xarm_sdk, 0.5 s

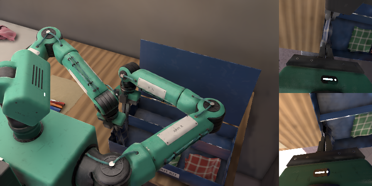R 477 -77 132, -24 0 -97, 1 -100 0, 4. L 383 -79 134, 24 0 -97, 0 -100 0, 4. Base. Camera -240 -475 1041, 66 30 -69, 42 -91 1
right.set_servo_cartesian([477.4, -76.9, 132.3, -180.0, 13.7, 0.4])
right.set_gripper_position(34)
left.set_servo_cartesian([383.4, -78.5, 133.7, 180.0, -14.0, 0.1])
left.set_gripper_position(31)
base.move(0.0, 0.0, 0.0)

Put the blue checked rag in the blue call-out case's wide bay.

right.set_servo_cartesian([475.7, -114.6, 108.1, -179.9, 13.5, 0.4])
right.set_gripper_position(50)
left.set_servo_cartesian([381.6, -116.9, 110.0, 180.0, -14.0, 0.1])
left.set_gripper_position(0)
base.move(-0.1, -0.1, 0.0)
